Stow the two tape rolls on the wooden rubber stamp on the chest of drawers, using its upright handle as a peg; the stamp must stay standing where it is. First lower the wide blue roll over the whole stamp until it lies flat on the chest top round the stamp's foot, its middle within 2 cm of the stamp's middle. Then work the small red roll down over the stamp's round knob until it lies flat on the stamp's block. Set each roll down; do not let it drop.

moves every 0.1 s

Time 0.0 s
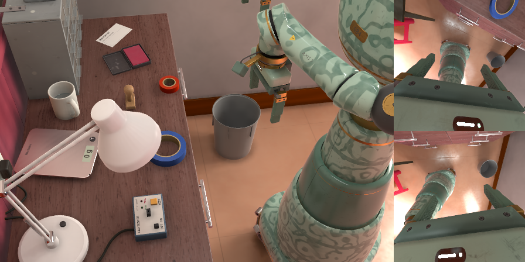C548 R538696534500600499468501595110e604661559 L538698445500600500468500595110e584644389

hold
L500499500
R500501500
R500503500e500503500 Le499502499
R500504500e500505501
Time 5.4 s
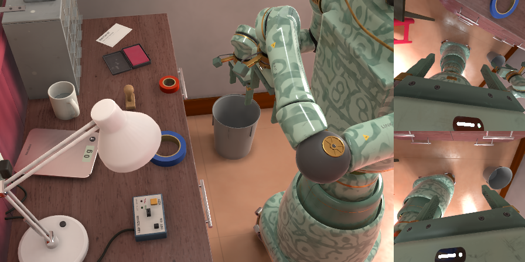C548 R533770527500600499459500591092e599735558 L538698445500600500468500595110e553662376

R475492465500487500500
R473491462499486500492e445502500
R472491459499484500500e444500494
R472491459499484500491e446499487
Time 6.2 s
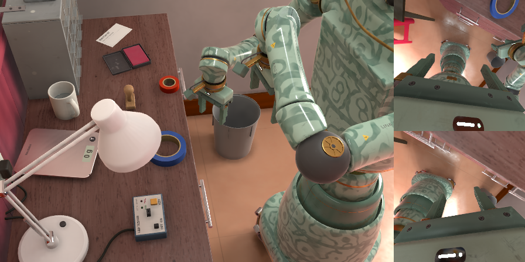C548 R509762493501600500422501563058e553734548 L538698445500600500468500595110e553662376

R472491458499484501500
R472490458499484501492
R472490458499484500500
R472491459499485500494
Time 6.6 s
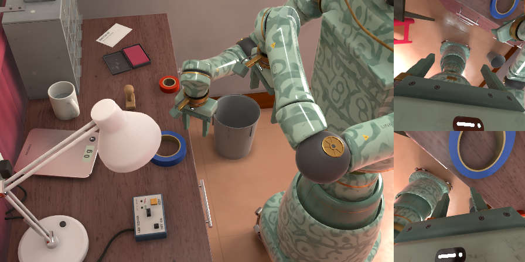C548 R496758475501600500410501543044e539729532 L538698445500600500468500595110e553662376

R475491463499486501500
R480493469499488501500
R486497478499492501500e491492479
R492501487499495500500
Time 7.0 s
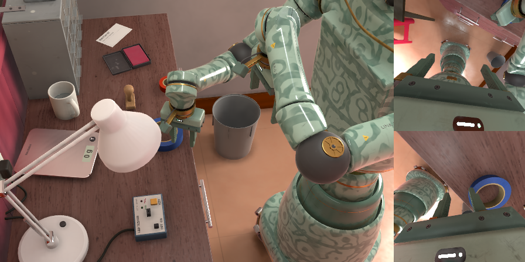C548 R488756463501600500404500529044e532724518 L538698445501600500468500595110e553662376

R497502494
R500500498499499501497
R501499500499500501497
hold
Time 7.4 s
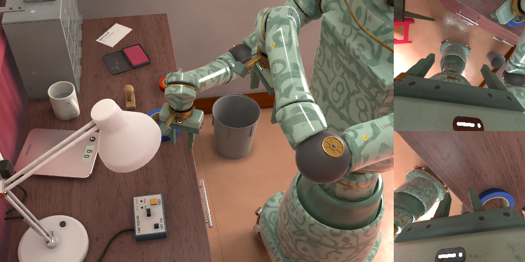C548 R488757462500600499404500528041e532724517 L538698445501600501468500595110e553662376

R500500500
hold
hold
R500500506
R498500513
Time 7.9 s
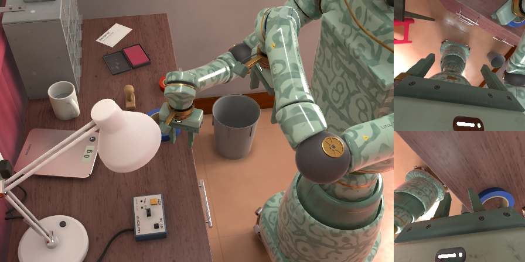C548 R487757464500600499404500528041e532724517 L538698445501600501468500595110e553662376

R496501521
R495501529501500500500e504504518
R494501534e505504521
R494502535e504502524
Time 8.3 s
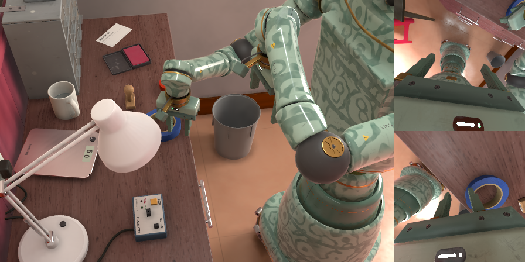C548 R485758477500600499404500528041e534725525 L538698445501600501468500595110e553662376

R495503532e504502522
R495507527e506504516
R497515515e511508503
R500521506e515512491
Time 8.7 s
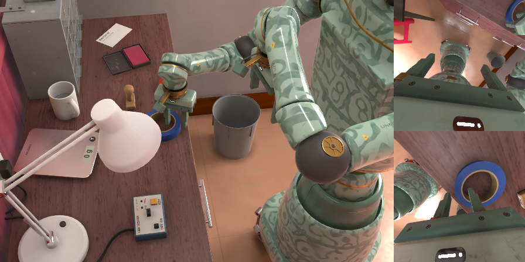C548 R483763486500600499404501528041e537727531 L538698445501600501468500595110e553662376

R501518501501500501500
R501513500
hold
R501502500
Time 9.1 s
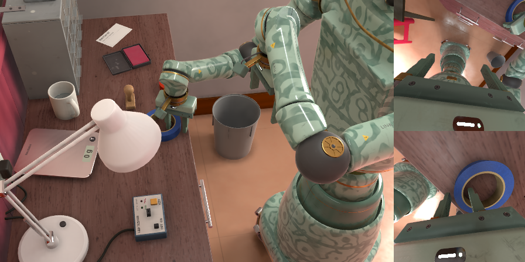C548 R483767487499600500404499527041e541731528 L538698445501600501468500595110e553662376

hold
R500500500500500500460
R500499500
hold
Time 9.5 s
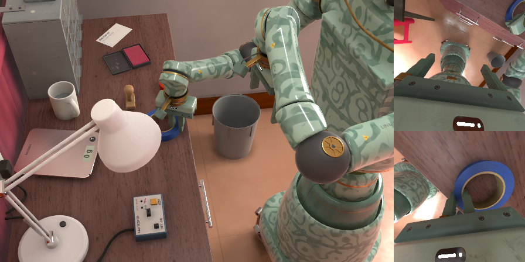C548 R483768486500600500404500527016e541731528 L538698445501600501468500595110e553662376

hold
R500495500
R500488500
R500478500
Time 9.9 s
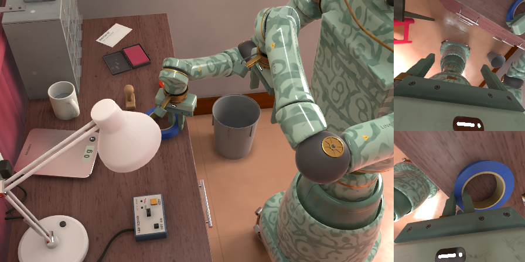C548 R483764487500600500404499528016e540730529 L538698445501600501468500595110e553662376

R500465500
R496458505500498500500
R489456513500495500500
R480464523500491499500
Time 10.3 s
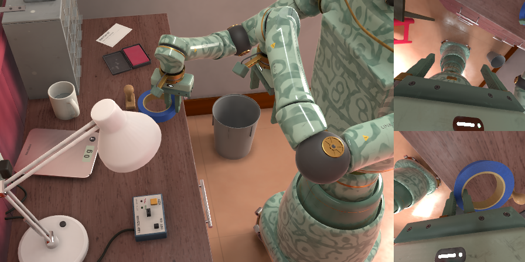C548 R480747491499600500402499522016e530721536 L538698445501600501468500595110e553662376

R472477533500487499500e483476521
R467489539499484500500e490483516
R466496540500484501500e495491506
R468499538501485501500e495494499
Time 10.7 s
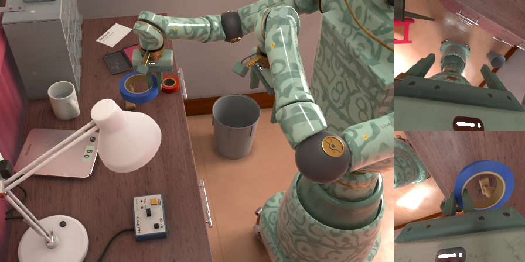C548 R465743507500600499400500499016e525713542 L538698445500600501468500595110e553662376

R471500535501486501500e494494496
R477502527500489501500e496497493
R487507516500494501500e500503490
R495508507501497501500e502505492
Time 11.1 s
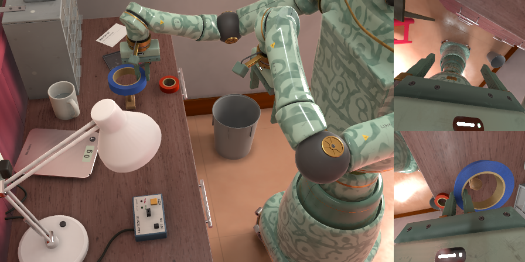C548 R457745517500600499401500485016e523712539 L538698445501600500468500595110e553662376

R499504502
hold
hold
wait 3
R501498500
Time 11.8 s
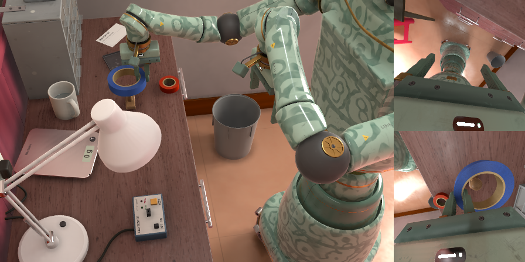C548 R457745517500600500401500485016e523712538 L538698445501600501468500595110e553662376

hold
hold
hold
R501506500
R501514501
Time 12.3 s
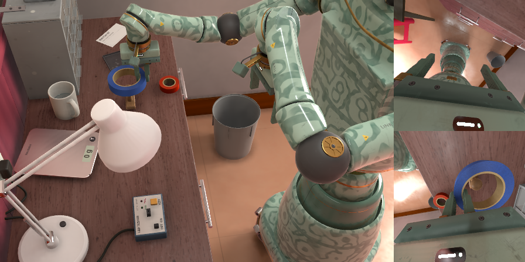C548 R457746517500600500401500485016e524713538 L538698445501600501468500595110e553662376

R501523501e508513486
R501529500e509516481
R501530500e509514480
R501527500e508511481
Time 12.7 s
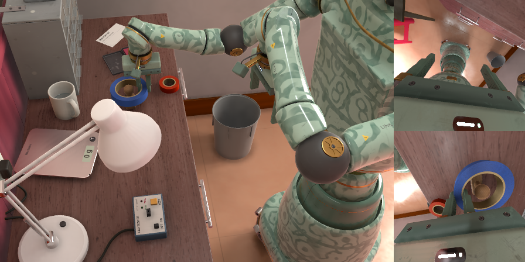C548 R457758517500600499401500485016e527718531 L538698445501600501468500595110e553662376

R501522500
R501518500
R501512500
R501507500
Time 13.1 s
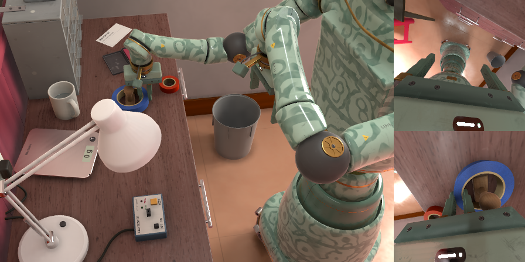C548 R457767517500600500401500485016e529721526 L538698445501600501468500595110e553662376

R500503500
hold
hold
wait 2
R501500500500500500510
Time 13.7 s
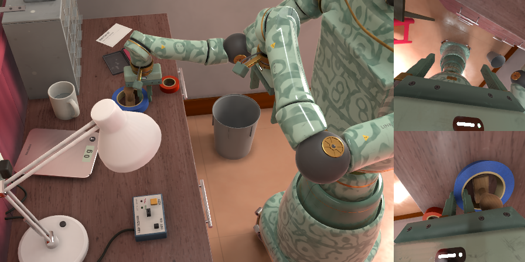C548 R457767517499600500401499485016e529721526 L538698445501600501468500595110e553662376

hold
hold
hold
R500496500
R500489500
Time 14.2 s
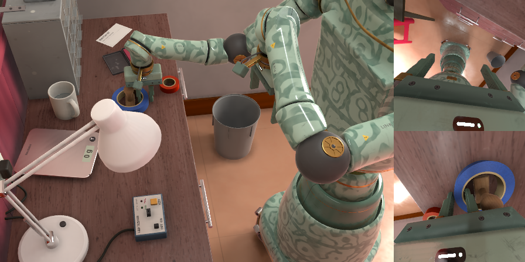C548 R457767517499600500401499485026e529721526 L538698445501600501468500595110e553662376

R500479500
R501468500
R501460501500500500503
R502455501e489484524
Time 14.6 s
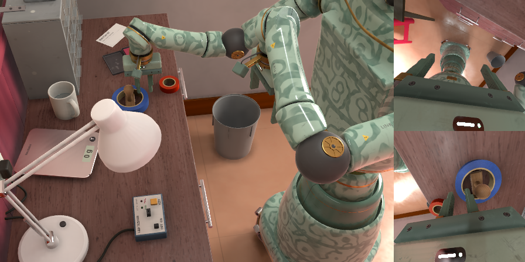C548 R457754518499600500401499484029e527718531 L538698445501600501468500595110e553662376

R508462508500501499520
R518477518
R527492526499500499528
R533502532
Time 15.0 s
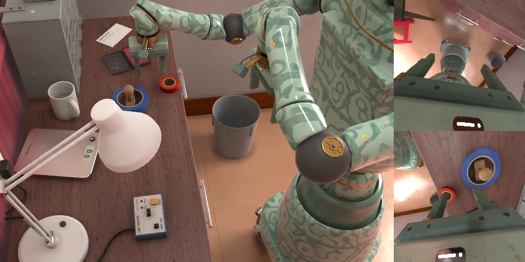C548 R464743525499600500401499485077e529716546 L538698445501600501468500595110e553662376

R532513531500500499513
R525523524
R516526515
R508521507
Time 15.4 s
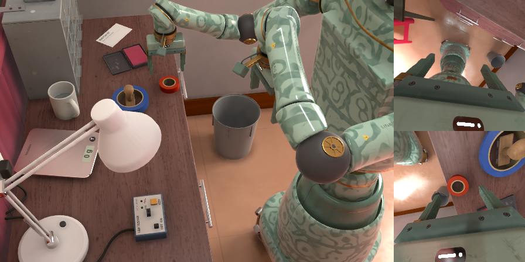C548 R475752535500600500401500485090e540724553 L538698445501600501468500595110e553662376

R503512503
R501505501500500500500
hold
hold
